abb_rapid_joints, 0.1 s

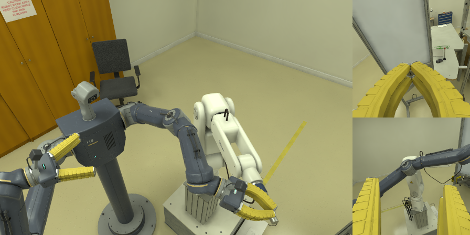R joints 83 31 -10 110 -94 91 -4, 437 -130 1574, 8 99 -8, 96 -9 -28, 110. L joints 119 7 -115 42 -149 73 46, 942 217 1496, 87 46 -19, 44 -89 -13, 0. Camera 998 -197 2173, -57 46 -68, 64 77 -1
T_ROB_R: MoveAbsJ [83.3,30.8,-10.1,109.9,-94.1,91.3,-3.8], vmax, fine, tool0;
T_ROB_R: g_MoveTo 110.1;
T_ROB_L: MoveAbsJ [118.9,6.6,-115.2,42.0,-148.5,73.1,46.4], vmax, fine, tool0;
T_ROB_L: g_MoveTo 0.0;

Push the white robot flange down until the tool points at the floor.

T_ROB_L: MoveAbsJ [115.7,5.5,-113.6,34.4,-147.6,67.6,44.5], vmax, fine, tool0;
